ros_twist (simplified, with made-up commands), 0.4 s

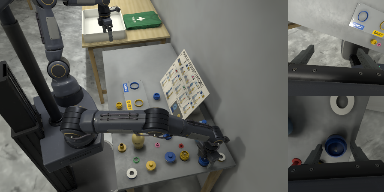R 587 -468 745, 0 0 -100, 0 -100 0, 71. L 401 381 1073, 0 0 -100, 0 -100 0, 110. Base. Camera 94 -796 1749, 30 63 -72, 90 -44 -1

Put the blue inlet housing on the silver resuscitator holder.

right_twist: {linear: {x: 0.000, y: -0.001, z: -0.001}, angular: {x: 0.00, y: 0.00, z: 0.00}}
right_gripper: {position: 0.041}
left_twist: {linear: {x: 0.000, y: 0.000, z: 0.000}, angular: {x: 0.00, y: 0.00, z: 0.00}}
left_gripper: {position: 0.110}
cmd_vel: {linear: {x: 0.000, y: 0.000}, angular: {z: 0.000}}
